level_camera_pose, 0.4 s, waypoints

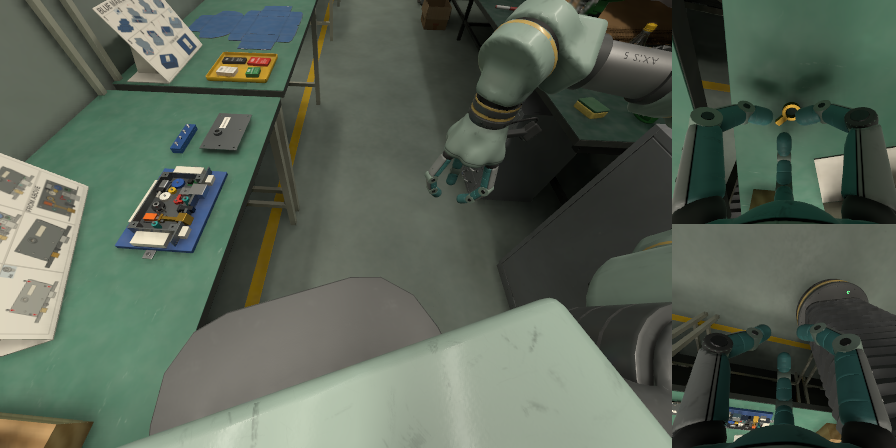R 220 368 338, 0 100 0, -33 0 -94, 35, tips 0 -26 147, 22 13 147, -22 13 147. L -815 514 -28, 0 100 -1, -58 0 81, 28, tips 0 23 132, 19 -11 133, -19 -11 133. Base. Camera 537, 0 82 57, 100 0 0
R555592335500600500467500406035t500500500i500500500m500500500 L296629243500600499442500581028t500500500i500500500m500500500 B500500500

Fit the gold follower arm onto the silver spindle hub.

Ri501500500 L296631245500600500460500592028i501500499
